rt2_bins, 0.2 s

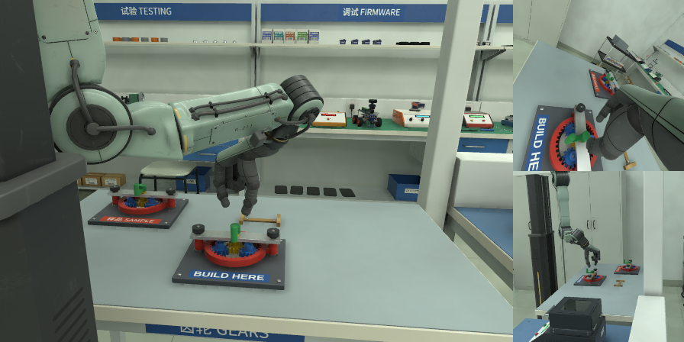R 351 -200 128, 2 3 -100, 56 83 4, 22, tips 20 27 149, 20 85 150, 8 52 90, -13 49 79. Base. Camera -359 -302 415, 96 8 -29, 9 -100 2

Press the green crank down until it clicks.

0 128 127 114 129 126 139 217 128 127 127 128 129 128 128 129 128 128 128 129 128 128 128
